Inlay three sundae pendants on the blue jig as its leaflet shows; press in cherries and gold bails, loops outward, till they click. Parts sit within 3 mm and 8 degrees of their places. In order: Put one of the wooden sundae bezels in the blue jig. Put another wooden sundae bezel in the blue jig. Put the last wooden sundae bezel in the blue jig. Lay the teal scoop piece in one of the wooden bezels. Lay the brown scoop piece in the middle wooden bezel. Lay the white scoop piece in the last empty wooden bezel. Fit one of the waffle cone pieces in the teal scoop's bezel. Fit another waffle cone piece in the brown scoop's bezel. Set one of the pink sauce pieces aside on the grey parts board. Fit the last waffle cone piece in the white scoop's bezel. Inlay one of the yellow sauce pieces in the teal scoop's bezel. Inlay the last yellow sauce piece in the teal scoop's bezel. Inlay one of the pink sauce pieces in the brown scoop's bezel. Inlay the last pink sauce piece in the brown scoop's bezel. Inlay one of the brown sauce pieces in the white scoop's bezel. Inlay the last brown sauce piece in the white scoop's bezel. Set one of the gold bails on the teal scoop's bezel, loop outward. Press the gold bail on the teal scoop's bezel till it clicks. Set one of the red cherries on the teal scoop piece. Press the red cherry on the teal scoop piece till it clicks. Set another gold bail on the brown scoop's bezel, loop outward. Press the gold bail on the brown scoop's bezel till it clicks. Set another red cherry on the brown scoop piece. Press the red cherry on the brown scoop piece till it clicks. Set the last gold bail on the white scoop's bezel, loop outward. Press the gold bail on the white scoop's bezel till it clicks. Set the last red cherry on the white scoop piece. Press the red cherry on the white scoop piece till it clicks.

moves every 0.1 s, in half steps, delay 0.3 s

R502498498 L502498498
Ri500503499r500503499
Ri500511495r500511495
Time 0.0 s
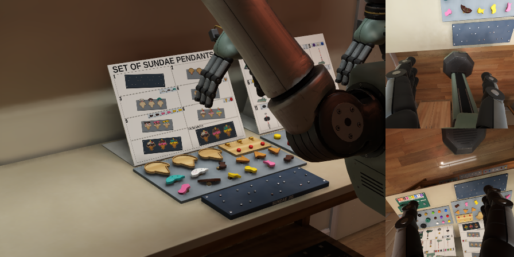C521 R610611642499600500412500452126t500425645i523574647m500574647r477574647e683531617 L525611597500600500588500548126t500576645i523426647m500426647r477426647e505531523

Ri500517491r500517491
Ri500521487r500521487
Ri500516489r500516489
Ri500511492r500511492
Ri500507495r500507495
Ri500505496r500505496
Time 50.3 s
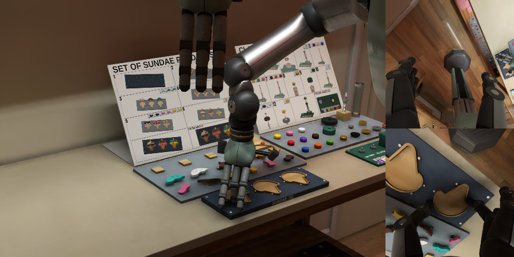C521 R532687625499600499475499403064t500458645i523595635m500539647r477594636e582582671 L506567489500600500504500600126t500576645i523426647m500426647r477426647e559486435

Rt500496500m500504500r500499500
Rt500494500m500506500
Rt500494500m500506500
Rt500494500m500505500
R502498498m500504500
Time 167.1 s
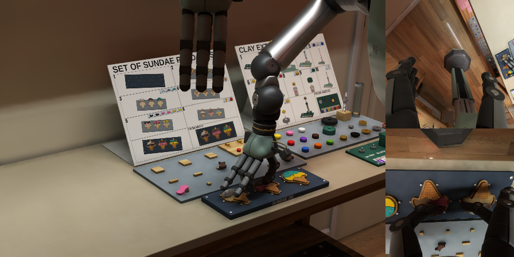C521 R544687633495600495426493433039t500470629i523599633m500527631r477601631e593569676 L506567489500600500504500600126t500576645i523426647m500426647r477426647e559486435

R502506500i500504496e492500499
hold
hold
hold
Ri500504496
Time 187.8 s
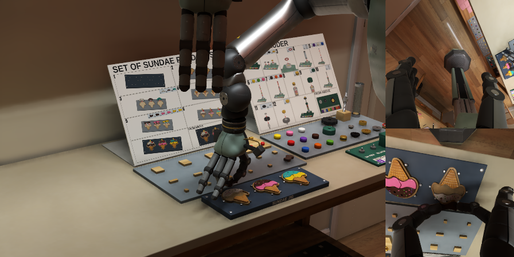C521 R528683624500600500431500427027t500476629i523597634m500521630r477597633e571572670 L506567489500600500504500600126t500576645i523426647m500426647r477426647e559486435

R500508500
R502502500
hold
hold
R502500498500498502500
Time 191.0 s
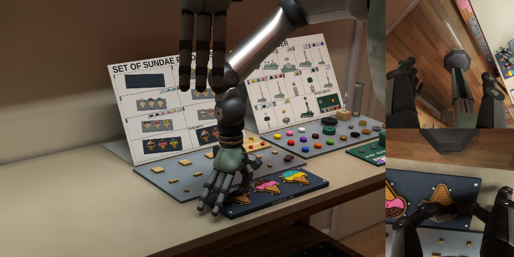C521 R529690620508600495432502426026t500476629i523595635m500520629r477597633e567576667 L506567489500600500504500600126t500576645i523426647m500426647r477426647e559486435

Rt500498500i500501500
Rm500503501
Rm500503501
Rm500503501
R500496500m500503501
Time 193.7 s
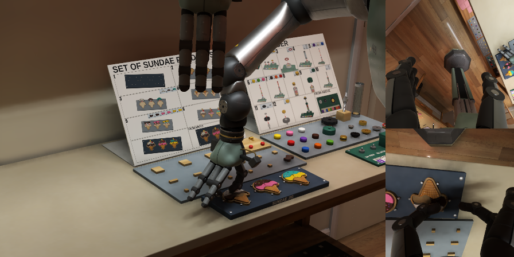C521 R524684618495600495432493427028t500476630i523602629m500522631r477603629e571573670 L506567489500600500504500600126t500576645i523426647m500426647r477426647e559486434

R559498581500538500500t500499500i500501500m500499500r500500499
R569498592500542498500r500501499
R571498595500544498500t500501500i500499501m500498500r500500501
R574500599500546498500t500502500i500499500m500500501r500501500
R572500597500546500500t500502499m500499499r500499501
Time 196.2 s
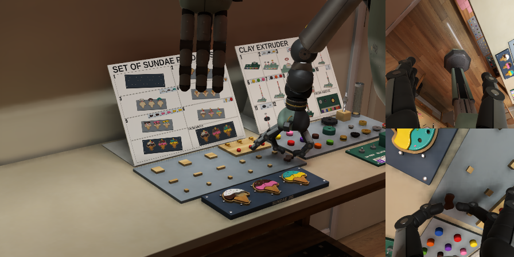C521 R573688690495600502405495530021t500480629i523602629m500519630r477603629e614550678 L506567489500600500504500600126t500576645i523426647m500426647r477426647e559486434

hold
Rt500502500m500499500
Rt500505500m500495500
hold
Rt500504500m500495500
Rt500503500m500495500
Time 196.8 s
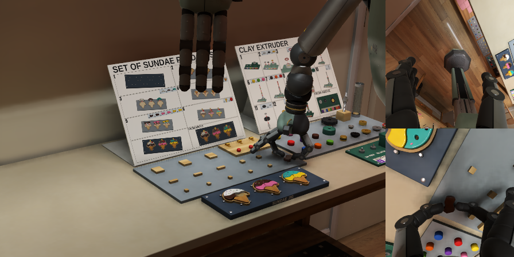C521 R573689690495600502405495530020t500481629i523602629m500518630r477603629e612551678 L506567489500600500504500600126t500576645i523426647m500426647r477426647e559486434

Rt500503500
R502498498t500499499i500499501m500499499r500499501
Ri500497503r500497503
Rr500496504
Rt500501499i500496503m500498499
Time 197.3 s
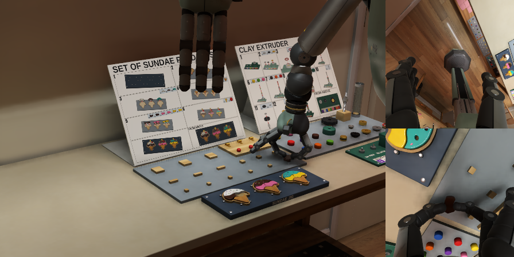C521 R573689690495600502405495530011t500484630i523602629m500513631r477602629e613551678 L506567489500600500504500600126t500576645i523426647m500426647r477426647e559486434

hold
Ri500498502r500499500
hold
Rr500501499
R502492498i500501499
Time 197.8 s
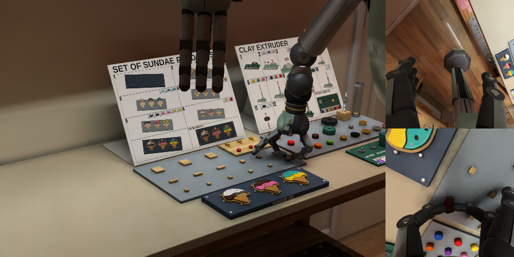C521 R573689690495600502405495530012t500483629i523598633m500513630r477599633e612551678 L506567489500600500504500600126t500576645i523426647m500426647r477426647e559486434

R502488498
R502480498
R502474500
R502474500
R502478498
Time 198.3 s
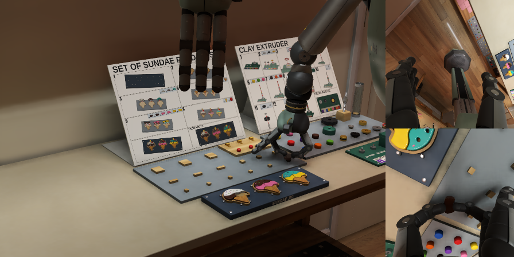C521 R573687690495600502405495530012t500483629i523597634m500513630r477597634e614549678 L506567489500600500504500600126t500576645i523426647m500426647r477426647e559486434

R500484500
hold
R502498498
hold
hold
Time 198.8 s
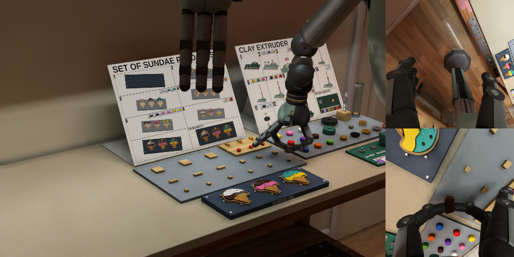C521 R573683690495600502405495530012t500483629i523597634m500513630r477597634e617547677 L506567489500600500504500600126t500576645i523426647m500426647r477426647e559486434

R502494498
R501490496
R496488490500490500500
R489490482500476500500
R480494465500458500500
R471498448500438498500
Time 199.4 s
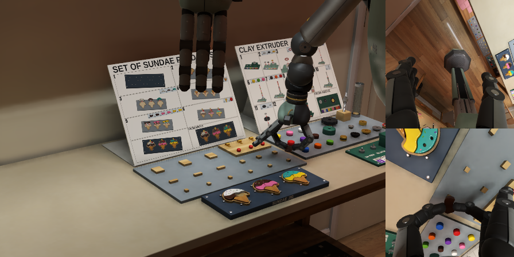C521 R573681689495600501404495527012t500483629i523597634m500513630r477597634e617546677 L506567489500600500504500600126t500576645i523426647m500426647r477426647e559486434

R462498435500422498500
R459498430500414498500
R457498426502410500500
R457498428502410500500
R457498426500408498500
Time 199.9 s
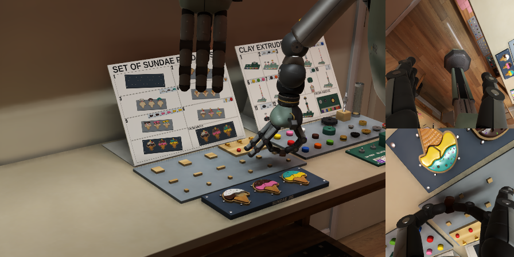C521 R565681677497600499403496475012t500483629i523597634m500513630r477597634e614548678 L506567489500600500504500600126t500576645i523426647m500426647r477426647e559486434

R457498426502408498500
R457498428502410500500
R457496426502408500500
R455496425502408502500
R457498428502412502500
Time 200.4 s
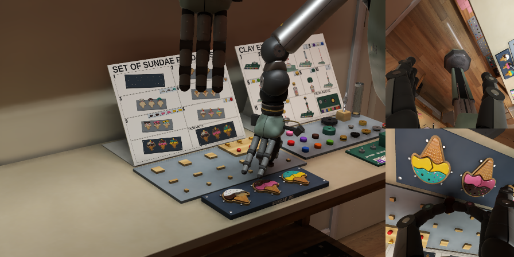C521 R553681657500600499455499411012t500483629i523597634m500513630r477597634e604555679 L506567489500600500504500600126t500576645i523426647m500426647r477426647e559486434

R459498428502410502500e437534489
R457498428502410502500
R461502440502424502500
R473508450500438500500
R482516465500458500500
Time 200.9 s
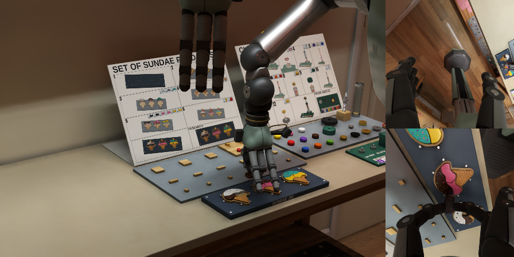C521 R540681635499600501547501412012t500483629i523597634m500513630r477597634e586566676 L506567489500600500504500600126t500576645i523426647m500426647r477426647e559486435

R490520479500476502500
R499518492
R502514498
R502508500500500500500
hold
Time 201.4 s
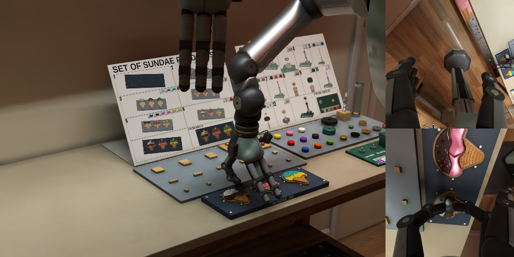C521 R535685627499600501574502433012t500483629i523597634m500513630r477597634e578572673 L506567489500600500504500600126t500576645i523426647m500426647r477426647e559486435

R502498498
hold
hold
R502500498500502500500
R501502496500504500500
R501502496
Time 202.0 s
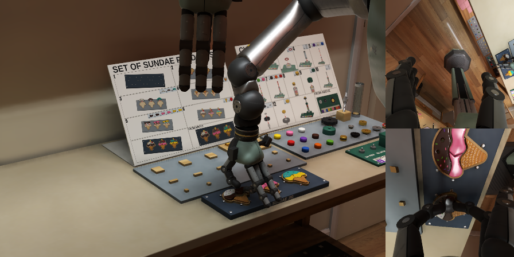C521 R535687627499600501575501433012t500483629i523597634m500513630r477597634e577572672 L506567489500600500504500600126t500576645i523426647m500426647r477426647e559486435

R502502498
R502504500
R504504499
hold
R502500500
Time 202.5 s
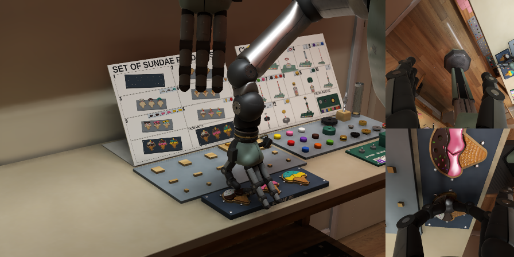C521 R535688627499600501573501432012t500484629i523597634m500513630r477597634e577573672 L506567489500600500504500600126t500576645i523426647m500426647r477426647e559486435

hold
hold
hold
hold
R500500500
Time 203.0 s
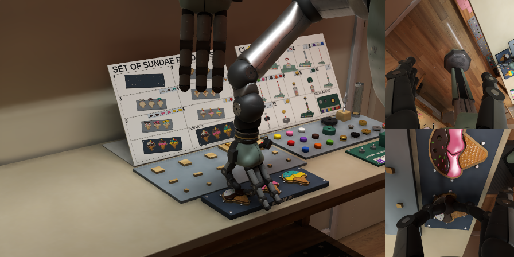C521 R535688627499600501573501432012t500484629i523597634m500513630r477597634e577573672 L506567489500600500504500600126t500576645i523426647m500426647r477426647e559486435

hold
hold
hold
R504500499500496502500
R506498499500494502500t500501500i500502498r500502498
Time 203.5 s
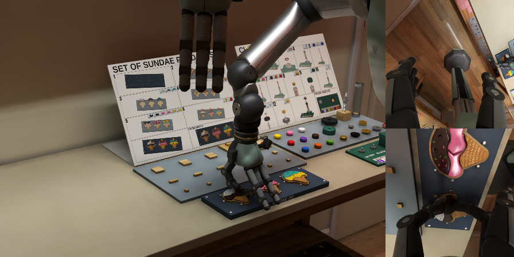C521 R535688627499600501573501432012t500484629i523597634m500513630r477597634e577573672 L506567489500600500504500600126t500576645i523426647m500426647r477426647e559486435

R504498497500496500500i500501499m500499500r500501499
Rt500499500i500501500m500501500r500501500
hold
Rt500498500m500502500
R502498500t500498500i500503497m500503500r500503497
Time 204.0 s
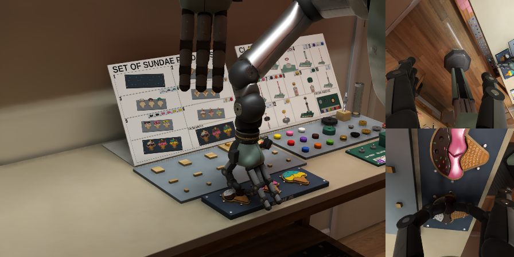C521 R535688627498600501575502434012t500483629i523595636m500513631r477595635e577573672 L506567489500600500504500600126t500576645i523426647m500426647r477426647e559486435

Ri500504497m500503500r500504497
Ri500504497r500504497
Ri500503497r500503497
R503490495i500502498r500502498
R507482493
R510486488495500493500i500504496r500504496
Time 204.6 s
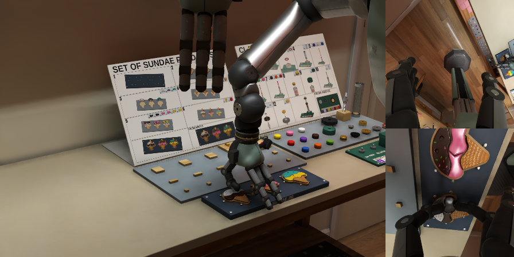C521 R535688627499600501575502434018t500481629i523601631m500517631r477601631e577573672 L506567489500600500504500600126t500576645i523426647m500426647r477426647e559486435

R516496485490500488500
R510504488492500491500i500503497r500503497
R505510495
R502512498i500502498
R502508500r500503498
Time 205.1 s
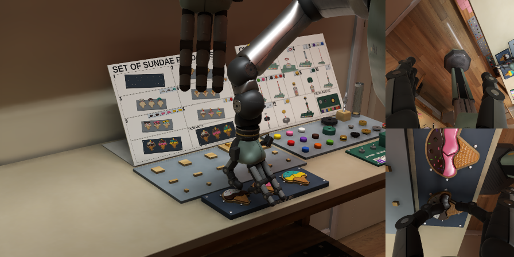C521 R538686624504600496575495434018t500481629i523599632m500517631r477600632e577573672 L506567489500600500504500600126t500576645i523426647m500426647r477426647e559486435

R502504500
Ri500503498r500504496
Rr500502498
Rt500499502i500504496
R504500497t500498502
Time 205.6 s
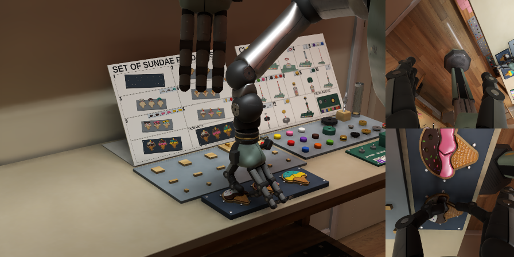C521 R538688624504600496575494434017t500482628i523598633m500517631r477601631e576574672 L506567489500600500504500600126t500576645i523426647m500426647r477426647e559486435

R504496497
R504490499t500498503
R502484500
R500480500t500502500m500498500
R502474502500502500500t500502498i500499501m500498499r500498501
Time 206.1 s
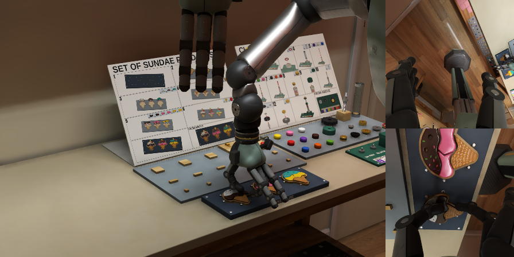C521 R538688624504600496575494434018t500481629i523602629m500517631r477602629e577573672 L506567489500600500504500600126t500576645i523426647m500426647r477426647e559486435

R503470506500506500500t500502499i500501500m500499500r500501500
R504476526500514500500
R507486550500526500500t500501500
R511492575500540500500
R513496599502550500500
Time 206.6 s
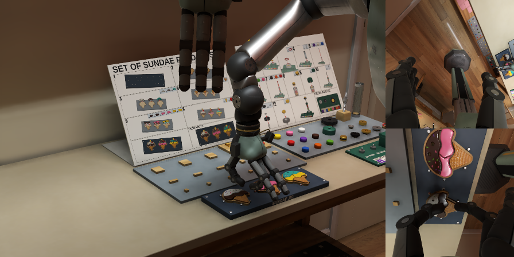C521 R538682626504600495573494432016t500482629i523603629m500516630r477602629e580570674 L506567489500600500504500600126t500576645i523426647m500426647r477426647e559486435

R516498615500558500500
R516500617500560500500
R514498619502562500500
R514498619502562500500
R515498621500562500500
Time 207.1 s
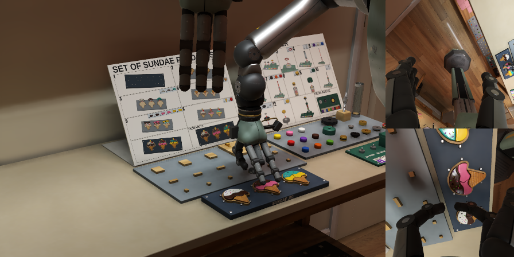C521 R541681651502600494537494407016t500482629i523603629m500516631r477603629e594561678 L506567489500600500504500600126t500576645i523426647m500426647r477426647e559486435

R517498621500562500500
R514498619502560500500
R514498619502560500500
R514500617502560500500
R514498619502562500500
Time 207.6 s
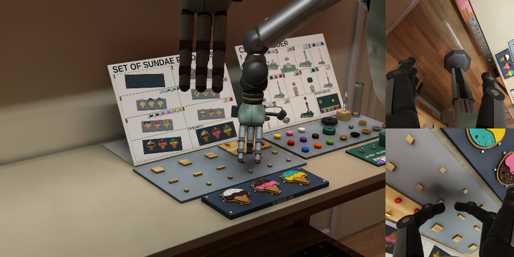C521 R544681685499600494478494403016t500482629i523603629m500516631r477603629e599558678 L506567489500600500504500600126t500576645i523426647m500426647r477426647e559486434

R514498607502556500500
R512498595502548500500
R508502568502534500500e458524491
R508504545502524500500e464520492
R502504524
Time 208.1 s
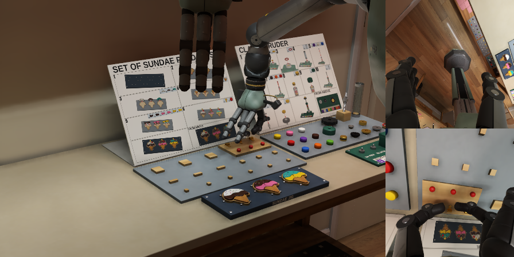C521 R547681717496600495430494429016t500482629i523603629m500516631r477603629e593564677 L506567489500600500504500600126t500576645i523426647m500426647r477426647e559486434

R505506505502504500500
R502502500
hold
hold
hold
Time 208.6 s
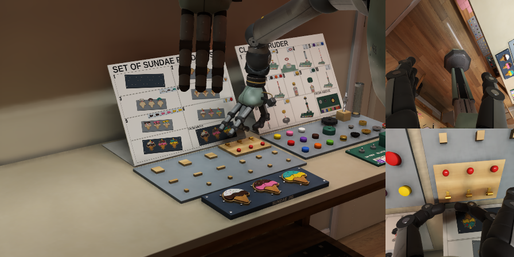C521 R548683726496600496420494440016t500482629i523603629m500516631r477603629e588567676 L506567489500600500504500600126t500576645i523426647m500426647r477426647e559486434

hold
hold
R503496495
hold
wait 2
R504512497
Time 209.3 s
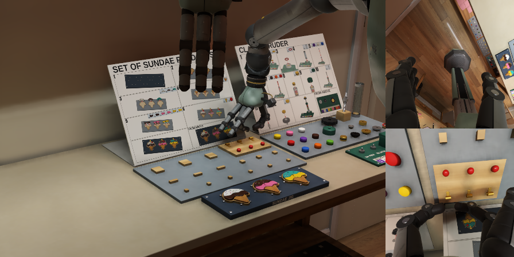C521 R548683725496600497420495440016t500482629i523603629m500516631r477603629e588567676 L506567489500600500504500600126t500576645i523426647m500426647r477426647e559486434

R504524497500502500500
R503524495
R502518498
R504510497502500500500
R502504498
